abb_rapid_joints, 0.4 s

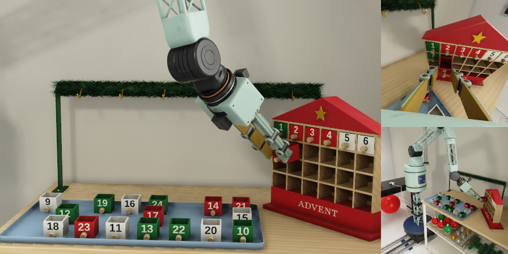R joints 8 59 108 120 42 15, 944 61 177, 57 50 -65, 66 -75 0, 43. Torso joints 341. Base. Camera 796 -1362 448, -4 99 -15, 100 4 1
MoveAbsJ [8.4,59.0,108.0,119.6,41.6,15.0], vmax, fine, tool0;
g_MoveTo 42.8;
Set_torso [341.4];
Set_base [0.0,0.0,0.0];

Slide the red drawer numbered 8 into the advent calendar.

MoveAbsJ [7.6,58.9,106.6,118.9,40.2,17.0], vmax, fine, tool0;
g_MoveTo 33.1;
Set_base [0.0,-0.1,0.0];
